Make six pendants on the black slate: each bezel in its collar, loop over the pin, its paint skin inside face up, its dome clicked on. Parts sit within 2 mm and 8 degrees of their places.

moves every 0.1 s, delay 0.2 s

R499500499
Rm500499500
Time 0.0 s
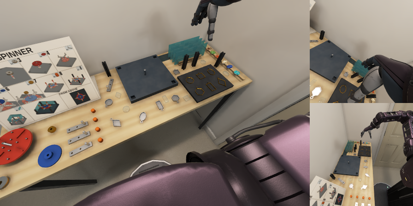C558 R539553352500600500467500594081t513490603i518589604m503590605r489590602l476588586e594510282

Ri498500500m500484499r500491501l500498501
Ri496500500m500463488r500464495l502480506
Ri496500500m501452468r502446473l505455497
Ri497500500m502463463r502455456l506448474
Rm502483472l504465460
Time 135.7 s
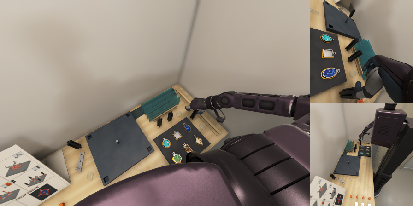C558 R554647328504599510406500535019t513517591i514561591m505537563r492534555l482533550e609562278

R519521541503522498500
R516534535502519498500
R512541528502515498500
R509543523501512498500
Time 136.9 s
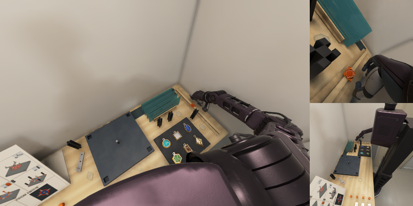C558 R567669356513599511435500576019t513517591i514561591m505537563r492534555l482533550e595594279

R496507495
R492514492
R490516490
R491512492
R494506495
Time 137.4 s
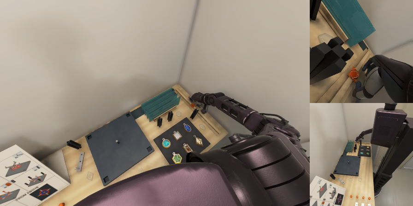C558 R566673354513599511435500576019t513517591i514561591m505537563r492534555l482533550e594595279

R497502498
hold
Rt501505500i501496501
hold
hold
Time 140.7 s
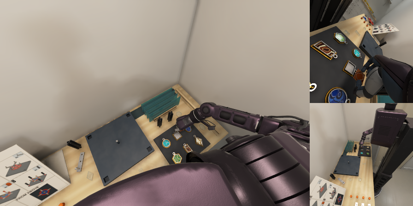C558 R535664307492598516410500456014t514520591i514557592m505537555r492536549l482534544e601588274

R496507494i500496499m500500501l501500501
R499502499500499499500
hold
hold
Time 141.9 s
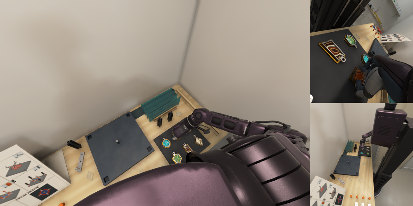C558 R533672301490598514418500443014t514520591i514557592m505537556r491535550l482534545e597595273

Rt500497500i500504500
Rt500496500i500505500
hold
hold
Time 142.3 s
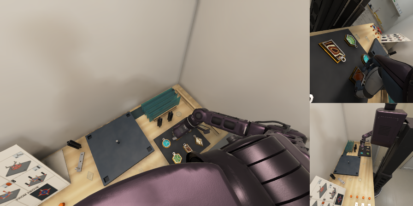C558 R533672302490598514418500443016t514519591i514558591m505537556r491535550l482534545e597595273

Rm500500503r500500502l500500501
R499498500t500500499m500500505l500500503
R498491501t500501499m500500505
R498484502m500500504r500500502
R497482503l500500501
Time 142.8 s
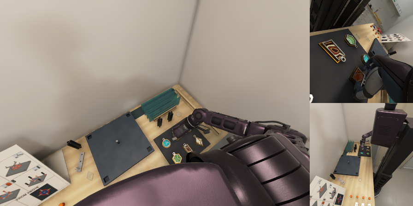C558 R533672302490598514418500443021t514516591i514562592m505537558r491534551l482534546e597595273

R496485504r500500502l500500501
R496491503
Rr500500502
Rl501500501
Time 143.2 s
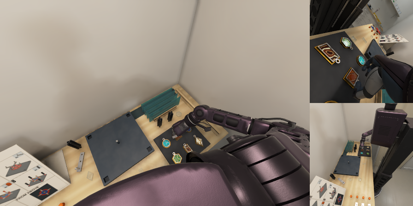C558 R532666303490598514418500443020t514517590i514562592m505537562r491534553l481534548e598592275

hold
Rr500499501
R494500496t500501500i500498499l500499501
R485501488t500504500i500496499m500500499r500500499l500499500
R473501477t500501500i500499500m500500501r501500500l500499501
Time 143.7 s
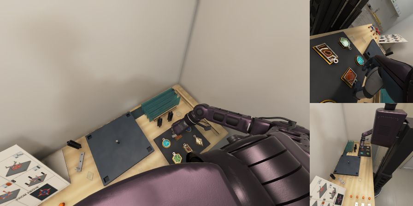C558 R531665303490598514418500443020t514517590i514562592m505537562r491534555l482534549e598592275

R463501468500501500500t500504499i500496499m500500499r500500499l500500499
R458501464t500499500i500499500m500500501r500500501l501500500
R456502462500501500500t500503499i500496499m500500499r500500499l500500499
R456502461500501500500t500499501i500500501m500500501r500500501l500500501
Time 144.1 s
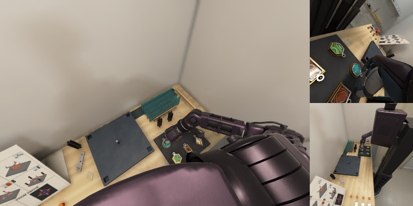C558 R520665293490598515418500443015t514520590i514558591m505537562r492534555l482533550e596596273

R455501461500502500500t500503500i500497500m500500499r500500499l500500499
R456501462t500500501i500499500m500500501r500500501l500500501e471532477
R456502463t501504499i501496499m500500499r500500499l501500499e468531475
R458505464499501500500t501500500i500501500m500500501r500500501l500500501e467528474
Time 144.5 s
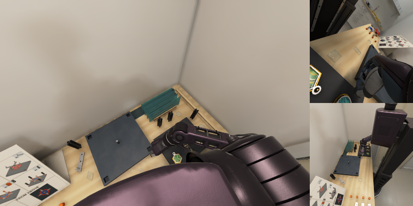C558 R503666278491598515417500445013t514521590i514556591m505536562r492534555l482533549e587608267

R460508466
R467511472500501500500t500499501
R477512481i500501501
R487510489
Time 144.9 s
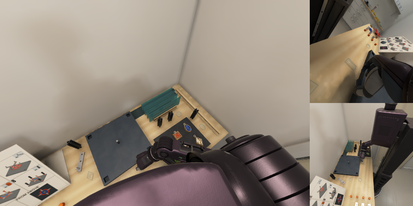C558 R487668264491599514416500446012t515522590i515556591m505536562r492534556l482533550e574619257

R494506495
hold
hold
hold
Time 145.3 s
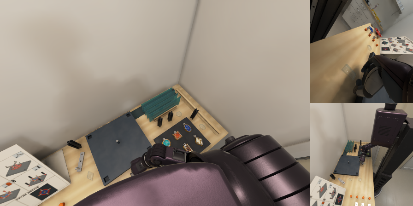C558 R483672260491599515416500446012t515522591i515557592m505536562r492534556l482533550e568622253

R502504495
R504507490
R505510489500499500500
R504511492
R503511494
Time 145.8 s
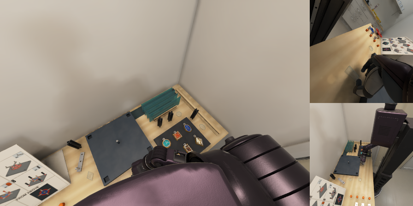C558 R484673258491598515416500446012t515522591i515557592m505536562r492534556l482533550e569622252

R502510496
hold
hold
R499501500
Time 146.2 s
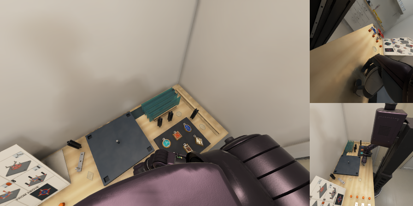C558 R485677255491598515416500445012t515522591i515557592m505536562r492534556l482533550e570622250

Rt500505500i500495500
R499500500
Ri500495500
Rt500499499i500499499
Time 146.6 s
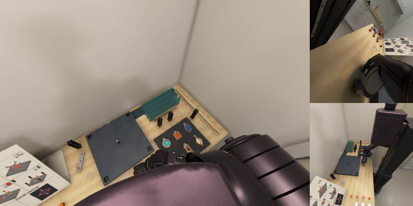C558 R485678255491598515416500445009t515524591i515555592m505536562r492534556l482533550e570622250

Rt500502498i501496498m500500499r500500499l501500499
Rt500506496i501493496m500500497r500500497l501500498
Rt501508496i502492496
Rt501508497i501492497m500500497l501500498
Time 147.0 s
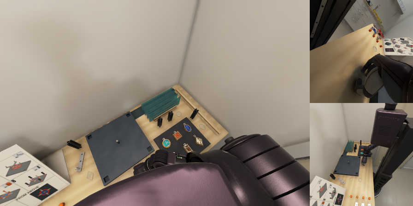C558 R485678255491598515416500445008t514524591i515554592m505536562r492534556l482533550e570622250

Rm500500497r500500498l501500498
Rr500500498
Rm500500497r500500498l500500498
R500499501
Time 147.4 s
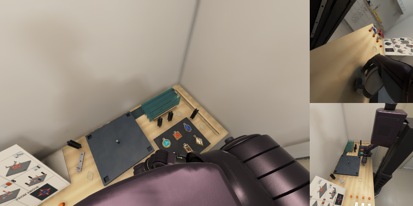C558 R485678255491598515416500445007t515525590i515553592m505536558r492534552l483533547e570622250

R506493504i502492496m500500497r500500498l500500498
R515487508
R528484513
R538484517i501492496m500501498r500501498l500501499
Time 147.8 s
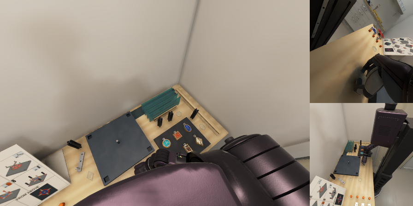C558 R487676256490598515416500445007t515525590i515553592m505537555r492533550l482533545e572621251

R544486520e540471517
R545488521500499500500e540466518
R545490521e538462520
R546490522r499501499l500501499e535458521
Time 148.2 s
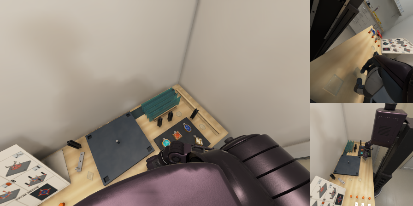C558 R502670263490598515416500445008t515525590i515553592m505537553r492534548l482534544e585612256

R546490522
R546491522
R546491522500499500500
R545493521
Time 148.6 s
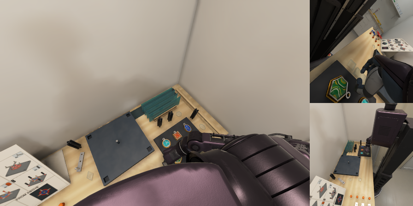C558 R521666272490598515417500445008t515525590i515553592m505538553r491535548l482535543e599596264

R542497519
R537502517
R528506513
R517509508
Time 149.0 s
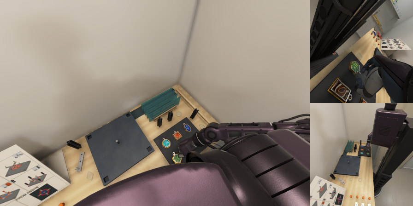C558 R539663280490598514417500444008t515525590i515553592m505538553r491535547l482535543e607578272

R507507503
R501503501
hold
hold
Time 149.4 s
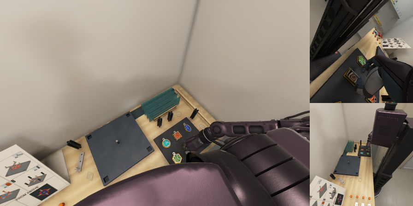C558 R546666283490598514417500444008t515525590i515553592m505538553r491535547l482535543e608574273

R499507499500499499500
R499514498
R499514498500499500500
R499510499
R499505500
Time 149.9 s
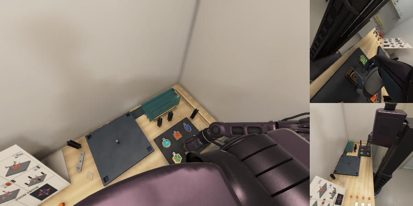C558 R546669283490599514418500443008t515525590i515553592m505538553r491535547l482535543e607577272

R499502500t501506498i501494497r500501499
Rt500502499i500498499r500501500
Rt500499500i500501500r500499500
Rt500496500i500503500r500499500
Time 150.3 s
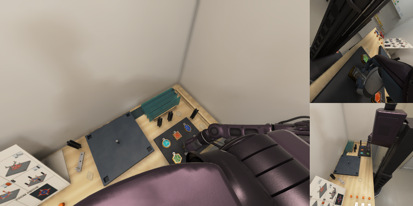C558 R546672283490598514418500443008t515525590i515553592m505538553r491535547l482535543e606579271

Ri500503500
hold
Rt499500500i500502501
R498497500t500501500i500502501m500499502r500500502l500500501
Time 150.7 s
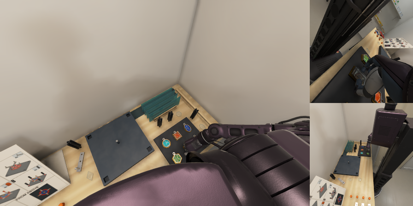C558 R546672283490598514418500443011t515523590i515554591m505538553r491535547l482535543e606579271

R497493500m500500505r500499503l500499503
R497490501i499501500m500500506r500499506
R497491501m500500505l500498504
R498494501m500500505l500500503
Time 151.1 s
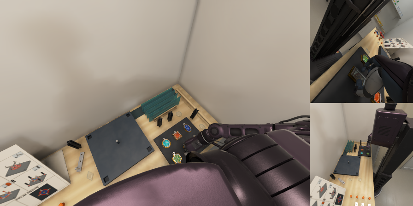C558 R546671283490598514418500443012t514522590i515557592m505537554r491534549l482535544e607578271

Rr500500503
Rm500500503r500500502l501500501
Rt500505500i501495500l501499502
hold
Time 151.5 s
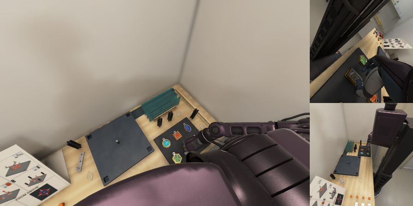C558 R545668283490598514418500443013t515522590i514557592m505537561r492533554l481534548e607576272

Ri501495500
Ri500495500
Ri500495500
Rt500501500i500495500
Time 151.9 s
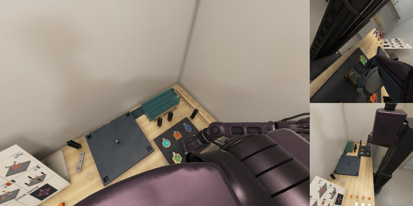C558 R545668283490598514418500443006t515527590i515552592m505537562r492533555l482533550e607576272

Rt500502500i501494500
Rt500503500i501495499
Rt500504500i501495499
Rt500504500
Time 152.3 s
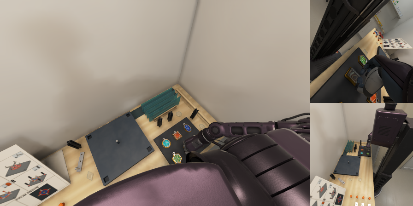C558 R545668283490598514418500443001t515528590i516546592m505537562r492533555l482533550e607576272

Rt500504500
R499503500t500504500
R499505500t500504500
R499505500t500500499
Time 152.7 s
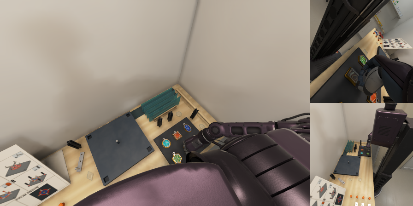C558 R545668283490598514418500443000t515532591i516543591m505537562r492533555l482533550e607576272

R499504500t500502498i500497498m500500499r500500499l500500499
Rt501505497i501494497m500500497r500500498l500500498
Rt501509496i501492496
Rm500500497r500500497l501500498
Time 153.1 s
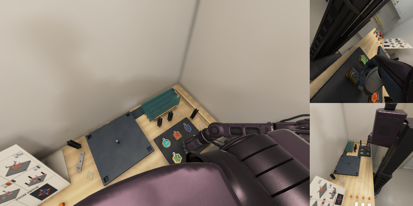C558 R545670283490598514418500443000t514533590i516542590m505537562r492533555l482533550e607578272

Rm500500497l501501498
Rr500500498
R500504500t502513492i501488492m500500497r500500498l500500498
R500507500t504520486i503482486r500500498l500500498
R501511500t504521485i503481484m500500498r500500498
